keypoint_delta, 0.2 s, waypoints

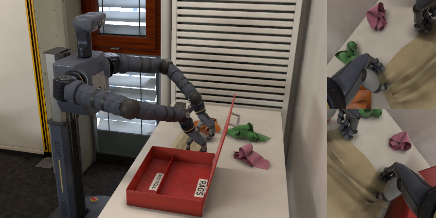R 162 929 1694, -18 98 1, 98 18 -4, 35, tips 13 15 124, 22 65 126, 4 65 125, -12 66 121, -28 68 109. L 225 929 1880, -17 98 8, -88 -19 43, 36, tips 13 -14 124, 21 -65 125, 4 -65 126, -13 -65 121, -27 -67 110. Base. Camera 1747, 0 38 93, 100 0 0

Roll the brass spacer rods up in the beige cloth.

R478503501536513499547494499t500500500i500500499m500500500l500500500 L480501509533515484543495479t500501500i500499501m500500500r500499500l500500500 B500500500
